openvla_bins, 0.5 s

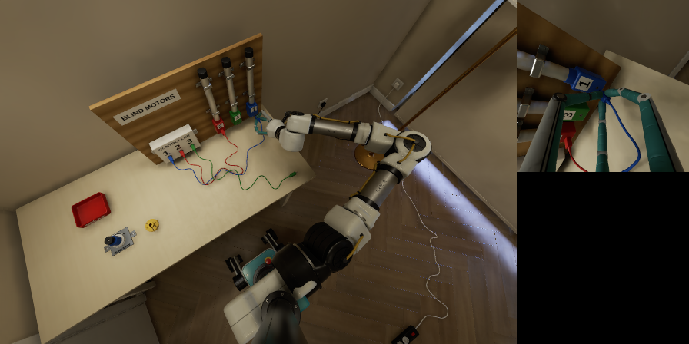R 0 -259 990, -45 -48 75, 28 72 63, 8, tips 0 -6 198, 10 5 199, -12 6 199. Camera 914, 0 -36 -93

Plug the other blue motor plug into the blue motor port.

122 118 131 128 128 128 21 128 128 128 128 128 128 127 129 128
